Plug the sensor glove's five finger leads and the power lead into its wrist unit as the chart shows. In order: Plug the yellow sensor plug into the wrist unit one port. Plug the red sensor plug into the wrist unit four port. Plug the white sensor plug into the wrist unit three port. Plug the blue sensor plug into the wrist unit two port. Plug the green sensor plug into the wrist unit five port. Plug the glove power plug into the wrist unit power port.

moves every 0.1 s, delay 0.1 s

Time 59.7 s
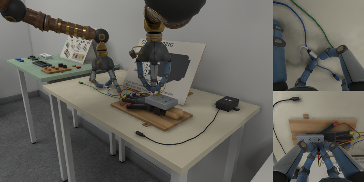C519 R521562446500600500503500600006t500489678i512500679m500514679r487500678e520485342 L456590533500600500427500431013t500516662i642500661m500484662r356500659e362487499

Lt500500501
Lt500498501m500502501
R499500498 Lt500495500m500504501
R499501498501500500500 Lt500495499m500505500
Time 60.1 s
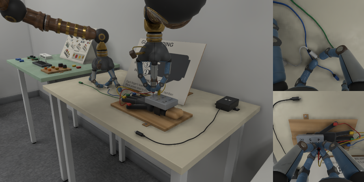C519 R521562446500600500503500600006t500489678i512500679m500514679r487500678e520486341 L456590533500600500427500431011t500516663i646500658m500484663r353500657e362487499

R500503499 Lt500495500m500505500
R500504499 Lt500495500m500505500
R499505499 Lt500495500m500505500
R499505499 Lt500495500m500506500
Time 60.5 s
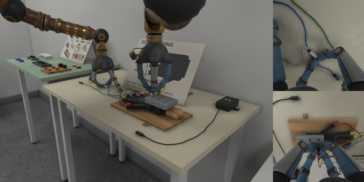C519 R521564446500600501503499600006t500489678i512500679m500514679r487500678e519486341 L456590533500600500427500431000t500509663i646500658m500490663r354500657e362487499

R500505498 Lt500499499m500502498
R500506498t500515491i475500484m500476485r522500486 Lt500498497i497500503m500505495r503500503
R500507499t500517489i472500481m500474482r525499483 Lt500497496i493500506m500506494r507500506
R500507499t500519488i470500479m500471480r527499481 Lt500495496i493500506m500508494r509500508
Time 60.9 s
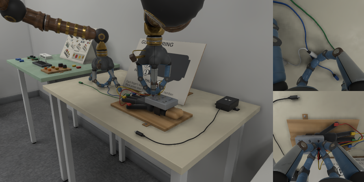C519 R521566446500600501503499600006t500489678i512500679m500514679r487500678e518487341 L456590533500600500427500431000t500508663i645500659m500492663r355500659e362487499

R499508499 Lt500497498i492500506m500505497r508500506
R499510498r527500481 Li492500506r508500506
R500511498 Li492500506r506500504
R500510499 Lt500496497i492500505r507500505
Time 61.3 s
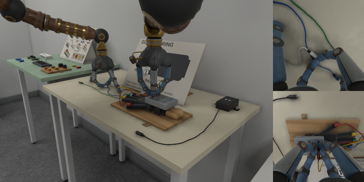C519 R521567446500600501503499600005t500489678i512500679m499513678r487500678e518488341 L456590533500600500427500431000t500508663i635500666m500492663r364500666e363487499

R500512499 Lm500506496r508500505
R500500499 L500500499t500495496i493500504m500507495r508500505
Li492500505r508500505
Li492500505r508500505
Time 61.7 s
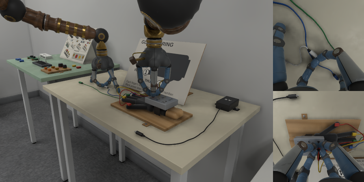C519 R521567446500600501503499600005t500489678i512500679m499513678r487500678e518488341 L456589532500600500427500431000t500508663i631500669m500492663r368500668e362487499

Li492499505
hold
Li492499505r508499505
Rt500515491i477500485m501478486r521500486 Lt500494495i492500505m500508494r508500505
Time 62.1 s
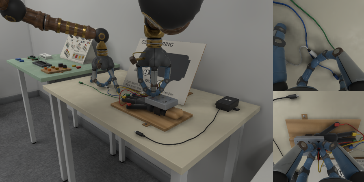C519 R521567446500600501503499600005t500489678i512500679m499513678r487500678e518488341 L456589532500600500427500431000t500508663i630500670m500492663r369500669e362487499

R500500498t500505497i492500496m500492496r508500496 Lt500493495m500509493
R500499498t500499500i501500500m500501500r499500500 Lr508500505
Rt500499500i501500500m500501500r499500500
Rt500498499i501500499m500501499r499500499 Li493499504m500510493
Ri501500499m500501499r499500499
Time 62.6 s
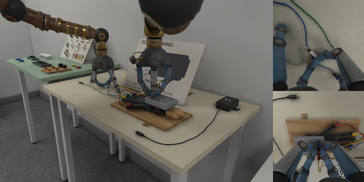C519 R521567446500600501503499600010t500487679i514500680m499516679r485500679e518488341 L456589532500600500427500431000t500507663i629501670m500492663r369500670e362487499

hold
R499497499t500497501i503499500m500502500r497500500
R499486499t500491501i509500500m500509500r491500501 L499501499
R500474500t500486501i514500500m501514500r486500501 L499500499
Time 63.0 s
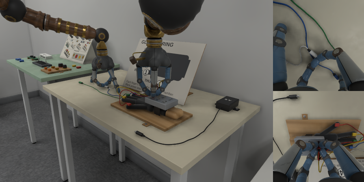C519 R520566446500600500503500600014t500484678i516500679m499518679r483500678e518487341 L456589532500600500427500431000t500507663i629500670m500492663r370500670e362487499

R500462500500504503500t500483500i518500500m501517500r482500501 L499499499
R499456499499508506500t500485500i516500500m500514500r485500500e509485505 L499497499t500493494i493500504
R500458499499511508500e508486506 L499493499
R500462500499513510500r496500500e505490507 L499489499i494500503
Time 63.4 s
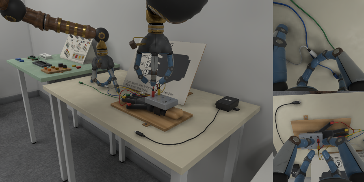C519 R521550446495600500511500599051t500465679i535500678m500535678r465500678e522482341 L456588532500600500427500431000t500507663i625500673m500492663r375500673e361486500

R497466503498514512500m500502501e502493511 L499481498t500495495i496500502m500506495r503500501
R493468508498515512500e501494515 L499473496t500497497m500504497r501500500
R488472513499515512500e499495518 L498469494499499499500t500496497
R485476517499514511500 L496468492497499497500t500495496i499500500m500505496r502500501
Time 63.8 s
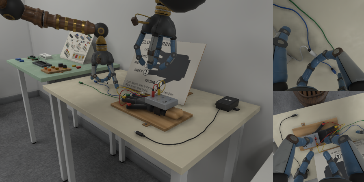C519 R518535449479598501532506595056t500463679i538500678m500538679r463500678e522480345 L456579531500600500428500431000t500508663i620500676m500492663r378500674e357483502

R483479520499514511500 L496472492494497494500i499500500m500506495r504500502
R481482522499515511500 L495477492492496491500t500494495i498500501m500507494
R481484522499515511500 L495480491491495489500i498500501m500508494r503500501
R480485522500514511500 L495481490490495489500t500493494i497500501m500510493r503500501
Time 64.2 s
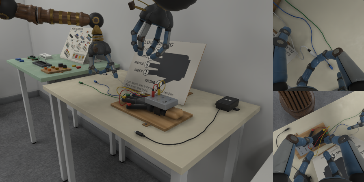C519 R510526458463593506551515585056t500463679i538500678m500538679r463500678e520480353 L455568528511599492431502428000t500507663i618500676m500492663r381500676e346486501

R480486523500514511500e494502516 L495482488490495489500e478510493
R480488523500515511500e494502515 L495483487491496489500e478511491
R480488522499515511500 L494484486491496489500e479513487
R479489522500515512500 L494485485491495489500e480515484
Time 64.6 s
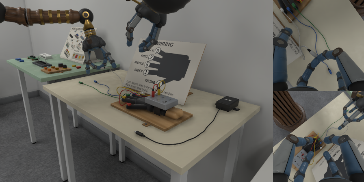C519 R501521469451586514565525572056t500463679i538500678m500538679r463500678e517482359 L453560523528594480437503423000t500507663i615500677m500492663r384500677e335491496

R478491523500515511500 L493486484491495489500
R478493523500515511500 L493487483491495489500
R477494522500515511500 L494489483491496490500
R476497521500514511500 L494491484492497491500
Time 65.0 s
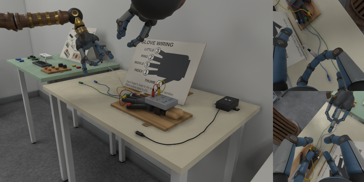C519 R491517480441577525574538555056t500463679i538500678m500538679r463500678e511486363 L451554516545585472444502417000t500507663i615500677m500492663r384500677e325499487

R476502520500514511500 L495493486493497493500
R477506519500514510500 L496494489495497494500
R482508513500511508500e488513500 L498496491497498496500t500495495m500506495r501500500
R487508507501507505500e493509499 L498497494498499498500t500496497i501500500m500504498r499500500
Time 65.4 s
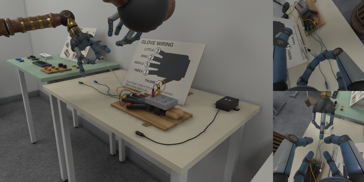C519 R481518490436568536577551539056t500463679i538500678m500538679r463500678e505493364 L449551511555577467448501415000t500507663i615500677m500492663r384500677e321505479

R494505502 L499498496i504500498r496500498
Li505500498r495500498
Lt500496496i505500497r495500498
hold
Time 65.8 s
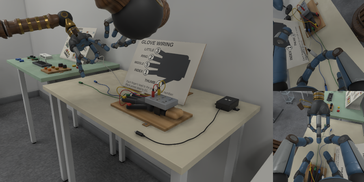C519 R478520492436566539577553536056t500463679i538500678m500538679r463500678e504494363 L449551510556576466448500415000t500507663i619500675m500492664r380500675e321505479

R499500499t500502500i498500500m500497499r502500500 Li503500498r498500499
R496503501t500504500i496500500m500494499r504500500
R492508503t500504500m500495500
R484516508t500504500i496500500m500496500r504500500
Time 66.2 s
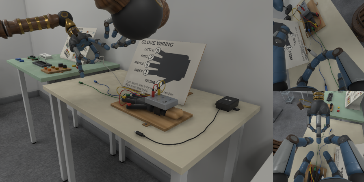C519 R477521492436566539577553536050t500465679i536500679m500535678r465500678e503495364 L449551510556576466448500415000t500508663i622500673m500492664r378500674e321505479

R477524512500500501500t500504500i496500500m500496500r504500500
R471530516t500504500i496500500m500495500r504500500
R468533518t500504500i496500500r504500500
R468532518t500504500i496500500m500495500r504500500
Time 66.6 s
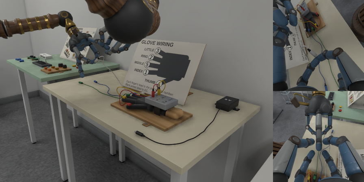C519 R467532499435565539576554536040t500470679i531500679m500530679r470500679e496498369 L449551510556576466448500415000t500508663i623500673m500492664r377500674e321505479

R472528515t500504500i496500500m500495500r504500500e486503514
R479520510t500504500i496500500m500495500r504500500e491501511
R487512506t500504500i495500500m500495500r504500500
R493506502t500504500i495500500m500495500r504500500
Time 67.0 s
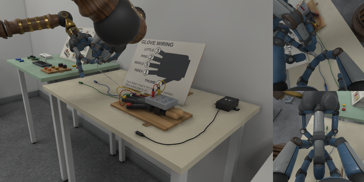C519 R456543505435565539576554536030t500475679i527500679m500525679r474500679e491499374 L449551510556576466448500415000t500508663i623500673m500492664r377500674e321505479

R497502500t500504500i495500500m500495500r505500500
Rt500504500i495500500m500495500r505500500
Rt500504500i495500500m500494500r505500500
Rt500505500i495500500m500494500r505500500
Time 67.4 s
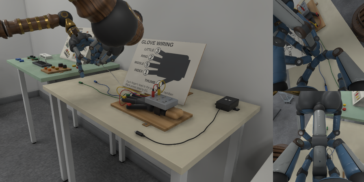C519 R455545506435565539576554536019t500480679i521500679m500519679r479500679e491500374 L449551510556576466448500415000t500508663i623500673m500492664r377500674e321505479

R500499499t500505500i495500500m500494500r505500500
Rt500505500i495500500m500496499r505500500
Rt500505500i494500500m500500499r505500500
Rt500499500i494500500r506500500
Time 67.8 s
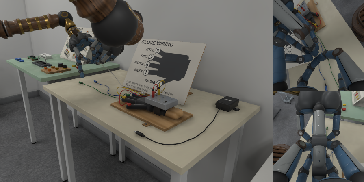C519 R455545506435565539576554536009t500486679i516500679m500515680r485500679e491500374 L449551510556576466448500415000t500508663i623500673m500492664r377500674e321505479

Rt500499499i499500499r506500499
Rt500506497i492500495m501491496r507499496
Rt500514493i481500488m501480490r518499488
Rt500516492i476500486m500477487r521500486
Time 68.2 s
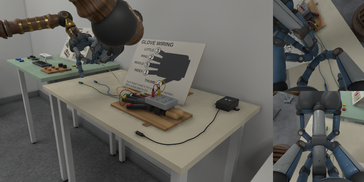C519 R455545506435565539576554536008t500487678i515500680m500514679r487500680e491500374 L449551510556576466448500415000t500508663i623500673m500492664r377500674e321505479

hold
Lt500497497m500502498r499500499
R501497497 Lt500499499m500501499r499500500
R503496496 Lt500501500m500499500r500500501
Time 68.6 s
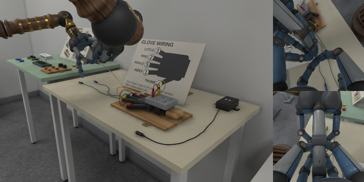C519 R455545506435565539576554536006t500488679i513501679m499513679r488500679e491500374 L449551510556576466448500415000t500508663i623500673m500492664r377500674e321505479

R506494495 Lt500502500r501500500
R509493493 Lt500502500m500497500
R516491489 L496498501t500504500i504500498m500495500r496500497
R523491484501498499500 L492496504t500509500i512500493m500491500r486500491
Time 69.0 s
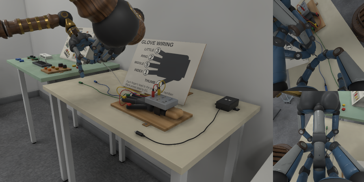C519 R458543504436565539576554536006t500488679i513501680m499513679r488500679e493500371 L449551510556576466448500415000t500510663i623500673m500491663r378500674e320505479

R531493479501494496500 L485494511t500510500i517500489m500489500r485500490e494492506
R537494475500490493500t500515491i477499485m501477486r522500486 L480494519501501501500i516500489r486500490e493487511
R539495473500487490500t500517489i474499482m501474483r524500483 L479496529505504505500i511500492r490500493e498479522
R537495472501485489500t500519488i471499480m501472481r527500481 L482499536508507509500i507500495r493500495e506472532
